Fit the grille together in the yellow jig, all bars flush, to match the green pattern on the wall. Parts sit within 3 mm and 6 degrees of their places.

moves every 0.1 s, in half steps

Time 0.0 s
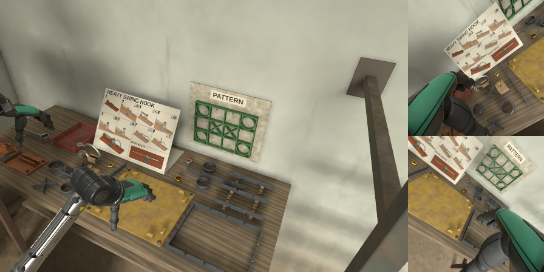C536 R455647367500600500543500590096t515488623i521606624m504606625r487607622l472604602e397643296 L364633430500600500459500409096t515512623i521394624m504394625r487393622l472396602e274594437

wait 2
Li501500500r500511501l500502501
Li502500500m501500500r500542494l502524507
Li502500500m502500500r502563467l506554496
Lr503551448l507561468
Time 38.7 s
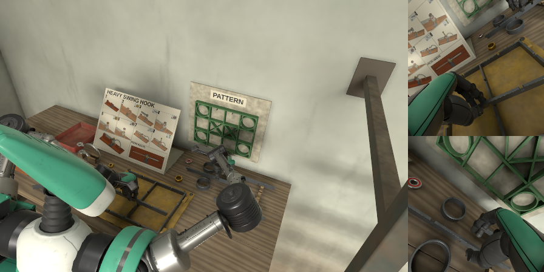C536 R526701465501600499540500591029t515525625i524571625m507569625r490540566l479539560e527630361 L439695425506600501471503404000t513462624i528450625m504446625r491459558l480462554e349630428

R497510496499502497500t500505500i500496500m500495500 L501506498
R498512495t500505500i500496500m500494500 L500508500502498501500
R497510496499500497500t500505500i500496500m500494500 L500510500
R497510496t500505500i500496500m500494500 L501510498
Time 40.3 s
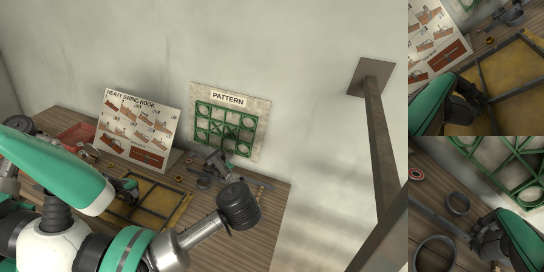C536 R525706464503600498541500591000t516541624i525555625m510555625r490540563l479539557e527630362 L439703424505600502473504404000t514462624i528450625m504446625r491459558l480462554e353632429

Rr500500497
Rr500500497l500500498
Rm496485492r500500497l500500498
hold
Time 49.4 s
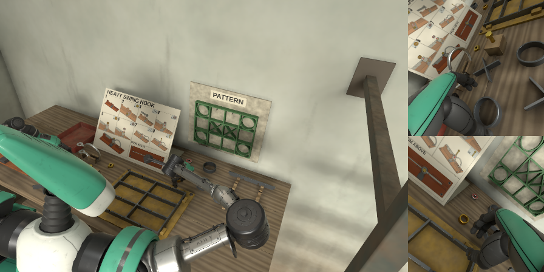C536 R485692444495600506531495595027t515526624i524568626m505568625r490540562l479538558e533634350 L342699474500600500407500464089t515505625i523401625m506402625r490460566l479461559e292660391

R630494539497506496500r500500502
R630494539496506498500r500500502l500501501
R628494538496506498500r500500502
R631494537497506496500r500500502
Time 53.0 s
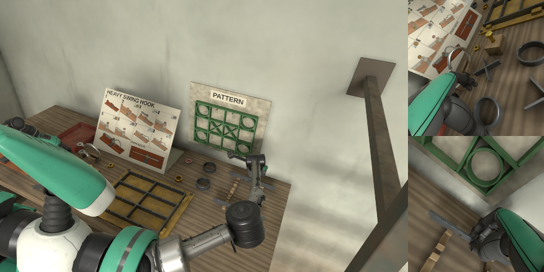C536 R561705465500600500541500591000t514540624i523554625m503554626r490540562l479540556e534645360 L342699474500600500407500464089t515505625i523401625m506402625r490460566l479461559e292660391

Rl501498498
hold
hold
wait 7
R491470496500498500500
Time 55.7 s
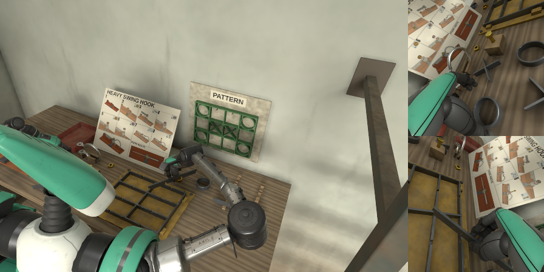C536 R473691446501600500438500578000t515540624i523555625m503553625r491540560l480538554e533638356 L342699474500600500407500464089t515505625i523401625m506402625r490460566l479461559e292660391

R368494471499452502500
R368496471499456502500e468490564
R370498470499458502500e462490566
R380504473499464502500
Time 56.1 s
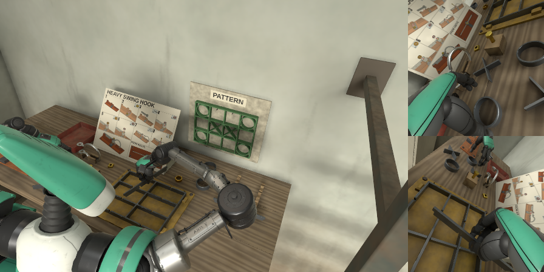C536 R447690440501600500417501555000t515540624i523555625m503553625r491540560l480538554e526635368 L342699474500600500407500464089t515505625i523401625m506402625r490460566l479461559e292660391

R396512478499472502500
R424528484501480503500
R454538490501488503500
R480528495
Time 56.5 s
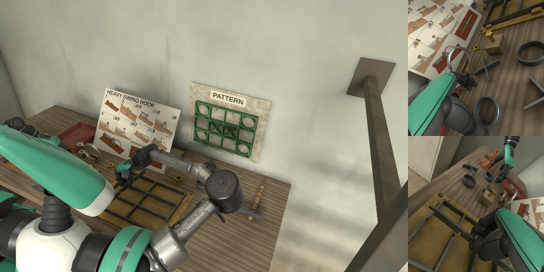C536 R431695436500600500409500541000t515540624i523555625m503553625r491540560l480538554e519634377 L342699474500600500407500464089t515505625i523401625m506402625r490460566l479461559e292660391

R495512497499498502500
hold
R500498500
hold
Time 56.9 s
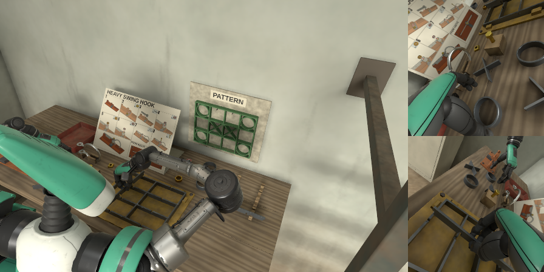C536 R430697436500600500409500541000t515540624i523555625m503553625r491540560l480538554e519634378 L342699474500600500407500464089t515505625i523401625m506402625r490460566l479461559e292660391

hold
Lt500499500i500503500m500502500
R503500499501494503500 L499504497t500497500i500505500m500505500
R504502500501486507500 L497508496t500497500i500505500
R506502501502482510500 L497512496t500497500i500505500m500505500
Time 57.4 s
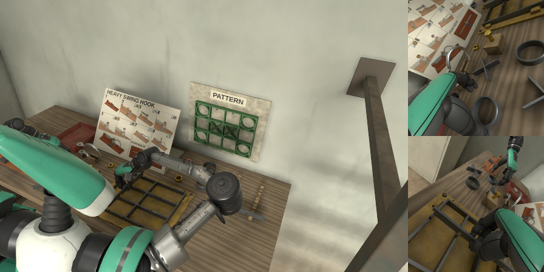C536 R430697436498600500407498537000t515540624i523555625m503553625r491540560l480538554e520637378 L342700474500600500407500464082t515502625i523406625m506406625r490460566l479461559e292660390

R504502502501486507500 L498510499t500497500i500505500m500505500
R503504499 L496510498i500505500m500505500
R499504497500498500500 L496510498t500497500i500505500m500505500
R500504500 L497512496i500505500m500505500
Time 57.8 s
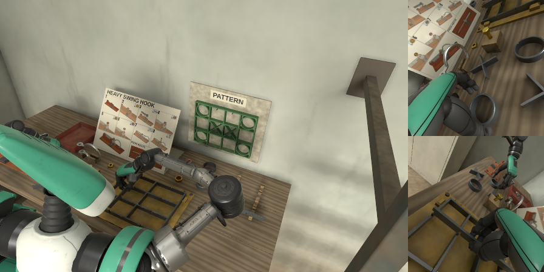C536 R431698436495600500405495531000t515540624i523555625m503553625r491540560l480538554e522640378 L341703474500600500407500464071t515498625i523413625m506412625r490460566l479461559e292660390

R500506500 L499510497t500498500i500505500m500505500
R500510500 L500510500t500498499i500505500m500505500
R499510497 L500508500t500498499i500505500m500505500
R501510498 Lt500497500i500505500m500505500
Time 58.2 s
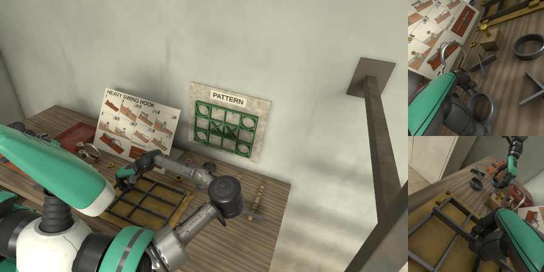C536 R431700436495600500405495531000t515540624i523555625m503553625r491540560l480538554e521640379 L341705473500600500407500464062t515496624i523419625m506419625r490460566l479461559e292660389

R500510500 Lt500494500i500505500m500505500
R500512500 Lt500494500i500499500m500505500
R500512500 L500500500t500497500i500501500m500501499
R501510498 Lt501486500i500506499m500506498r500499498l500499499
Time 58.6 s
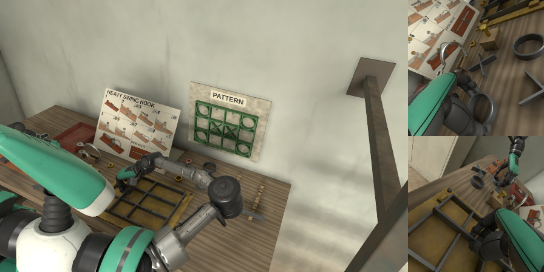C536 R431703437495600500405495531000t515540624i523555625m503553625r491540560l480538554e521641379 L341705473500600500407500464059t515494624i523420625m506421626r490460566l479461559e292661389

R501510498 Lt501476498i499512499m500511497r500500497l501500497
R500510500 Lt501471496i499513498m500514496l501500497
R500508500 Li499513498m500513497r500500497l501500497
R500504500 Lt502471496i499515498m500515497r500500497l501500497
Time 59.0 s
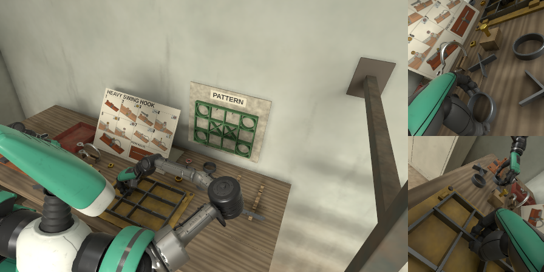C536 R431705437495600500405495531000t515540624i523555625m503553625r491540560l480538554e521642380 L341705473500600500407500464056t515492624i524421625m506421625r490460562l479461556e292661389

hold
Lr500500497l500500498
hold
Lr500499497l500499498
hold
Rt503521491i498489496m502489494l499500500 L501498498
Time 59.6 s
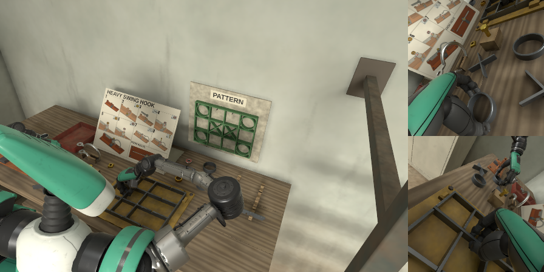C536 R431705437495600500405495531000t515540624i523555625m503553625r491540560l480538554e521642380 L341705474500600500407500464056t515492624i524422625m506422625r490460558l479460552e292661389

Rt501509497i499496498m501495498l499500500 L501480498r500499498l500499499
R498498499t500499500i500501500m500501500l501500500 L501458498
R498496499t500499500l501500500 L507436499
R501494498t500499500i500502500m499502500 L517428497502500501500r500498499l500499499
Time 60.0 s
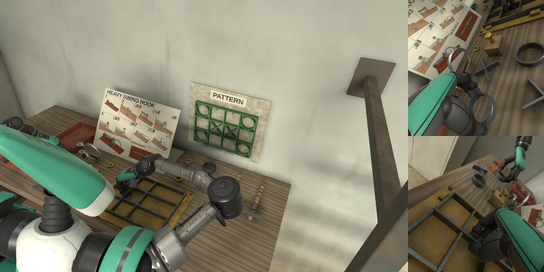C536 R431705437495600500405495531003t515538624i522557625m503554626r491540559l479538554e521642380 L342698473500600500407500464056t515492624i524422625m506422625r490459557l478459551e292660390

R507474499500502500500t500499500i500502500m499502500 L534426494
R517448497500506500500t500496500i500504500m499505500 L547430489502500501500
R550440493500518500500t500490500i501510500m501510500r500500502l500500502 L564440486504500500500
R587450488500530500500t500489500i501510500m502511500l500501504 L579454482
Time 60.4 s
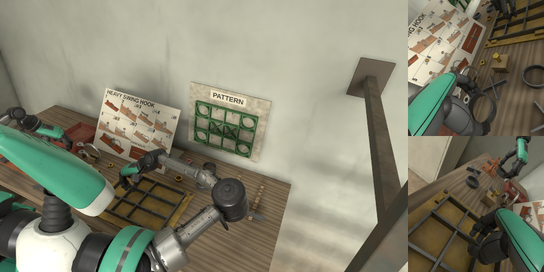C536 R435697436495600501407495536012t515533624i523562625m502560626r491540560l479538554e524639375 L351684472500600502407501464056t515492624i524422625m506422625r490457556l478458551e293657393

R617468486498542499500i501507500m503508500 L593472480504500500500
R628482487498550499500m503504500r500500502l500501503e553516392 L598484480e512482526
R628490487497554496500e545526395 L598494480504498500500e516476527
R623494487497556496500r500500502 L598496480
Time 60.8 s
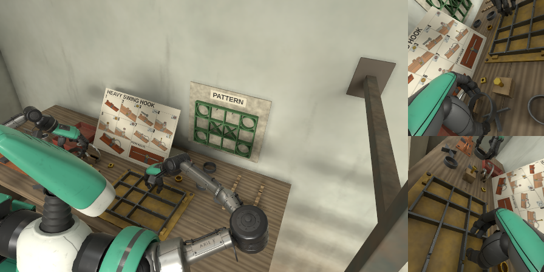C536 R463692433496600502426496567028t514526624i523569625m505568626r491540563l479539559e535641354 L372680468499600505407501463056t515492624i524422625m506422625r490457556l478458551e296654398

R617494486497556496500r500500502l500500501 L598496480504500500500
R614496487498556499500 L598496480505500498500
R612496488499556497500r499500502 L598496480505500498500
R612496488497556496500 L599498478505500498500
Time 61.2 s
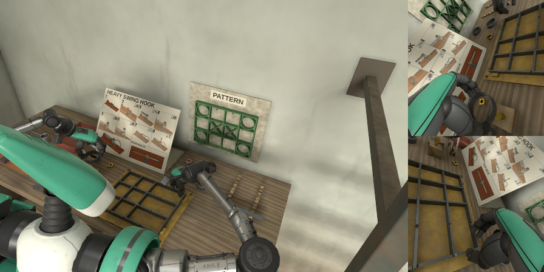C536 R485691431497600502457496590028t514525624i523569625m506568626r490540565l479539559e539649336 L392680464500600508407503463056t515492624i524422625m506422625r490457556l478458551e302649405

R612496488497556496500m501500499 L598498480e542468542
R613496489496556498500r500500501 L598498480504500500500e548464543
R616496488497556496500 L596500479504500500500e553466543
R620496488497556496500 L596506479504500500500e557472542
